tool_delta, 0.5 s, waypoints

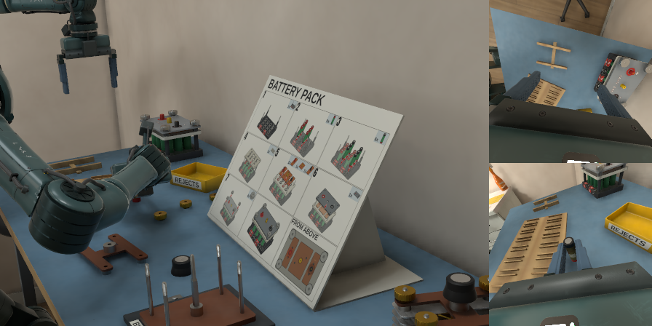R -255 434 1329, -31 41 86, 94 1 33, 19. L -397 283 1632, 0 100 -1, 89 1 46, 110. Base. Camera 485, -2 29 96, 100 5 0

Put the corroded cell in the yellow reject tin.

R512501495500500500481 L500500501500500500500 B500500500
